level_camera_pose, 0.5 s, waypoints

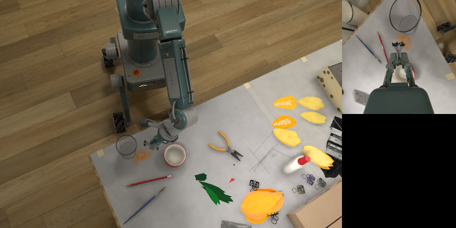R 5 1029 295, -48 85 -21, 3 25 97, 10. Camera 1162, 6 92 37, 100 -7 0
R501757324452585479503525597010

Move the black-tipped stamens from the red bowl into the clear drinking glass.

R486757326440570462458513590006
